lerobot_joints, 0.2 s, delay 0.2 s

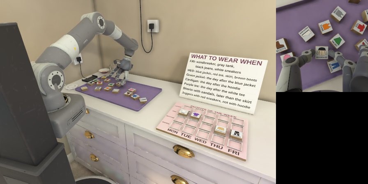R joints 5 60 -9 62 -8 95 -97, 678 -35 48, -29 28 -91, 64 76 3, 41, tips 0 -34 176, 30 118 163, 0 31 178, -30 120 161. Torso joints 732. Base. Camera -382 -500 533, 85 26 -45, 27 -96 -4
{"j1.pos": 4.6, "j2.pos": 60.3, "j3.pos": -8.7, "j4.pos": 62.3, "j5.pos": -7.8, "j6.pos": 94.9, "j7.pos": -96.9, "grip.pos": 27, "thumb_x.pos": 0.0, "thumb_y.pos": -33.7, "thumb_z.pos": 175.5, "index_x.pos": 30.3, "index_y.pos": 117.6, "index_z.pos": 162.7, "middle_x.pos": 0.0, "middle_y.pos": 30.7, "middle_z.pos": 178.4, "ring_x.pos": -30.3, "ring_y.pos": 119.7, "ring_z.pos": 161.0, "t1.pos": 732.5, "forward.pos": 0.0, "left.pos": 0.0, "turn_left.pos": 0.0}

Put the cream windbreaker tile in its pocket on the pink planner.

{"j1.pos": 9.0, "j2.pos": 50.4, "j3.pos": -12.7, "j4.pos": 78.7, "j5.pos": 1.0, "j6.pos": 86.9, "j7.pos": -91.8, "grip.pos": 17, "thumb_x.pos": 0.0, "thumb_y.pos": -31.9, "thumb_z.pos": 175.0, "index_x.pos": 30.3, "index_y.pos": 116.1, "index_z.pos": 164.3, "middle_x.pos": 0.0, "middle_y.pos": 27.2, "middle_z.pos": 178.2, "ring_x.pos": -30.3, "ring_y.pos": 115.8, "ring_z.pos": 164.0, "t1.pos": 732.8, "forward.pos": 0.0, "left.pos": 0.0, "turn_left.pos": 0.0}
